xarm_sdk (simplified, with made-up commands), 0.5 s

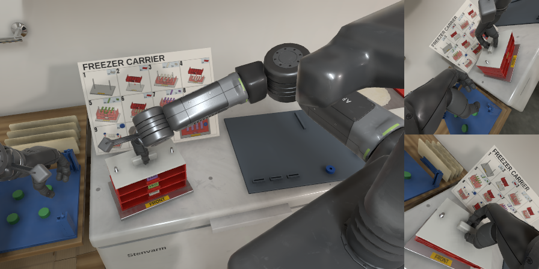R 532 62 139, 1 -2 -100, 99 -13 2, 13, tips 14 33 125, 23 61 126, 7 61 125, -10 43 56, -22 42 51. L 514 283 193, 0 0 -100, -68 73 0, 31, tips 15 -24 124, 23 -70 125, 6 -70 125, -10 -40 66, -21 -39 60. Base. Camera -43 246 782, 61 -39 -69, -54 -84 0
right.set_servo_cartesian([532.5, 61.8, 139.2, 179.1, 0.8, 82.4])
right.set_gripper_position(119)
right.move_thumb(14.5, 32.8, 124.7)
right.move_index(23.3, 61.2, 125.6)
right.move_middle(6.5, 61.4, 125.5)
right.move_ring(-10.2, 42.7, 55.7)
right.move_little(-21.8, 41.5, 51.3)
left.set_servo_cartesian([514.3, 282.7, 192.7, -179.8, -0.2, -136.9])
left.set_gripper_position(276)
left.move_thumb(15.3, -23.9, 124.0)
left.move_index(23.2, -69.7, 124.9)
left.move_middle(6.0, -70.4, 124.8)
left.move_ring(-9.6, -40.4, 66.3)
left.move_little(-21.2, -39.4, 60.1)
base.move(0.0, 0.0, 0.0)

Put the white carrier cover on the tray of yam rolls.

right.set_servo_cartesian([531.7, 62.1, 138.0, 179.1, 0.8, 82.4])
right.set_gripper_position(243)
right.move_thumb(14.5, 25.7, 124.6)
right.move_index(23.2, 67.7, 125.5)
right.move_middle(6.5, 68.0, 125.4)
right.move_ring(-10.2, 41.7, 58.7)
right.move_little(-20.8, 39.5, 56.2)
left.set_servo_cartesian([514.2, 282.7, 192.9, -179.8, -0.2, -136.9])
left.set_gripper_position(279)
left.move_thumb(15.4, -23.5, 124.1)
left.move_index(23.2, -69.9, 124.9)
left.move_middle(6.0, -70.5, 124.9)
left.move_ring(-9.6, -40.4, 65.5)
left.move_little(-21.0, -39.4, 60.2)
base.move(-0.1, 0.2, 0.0)
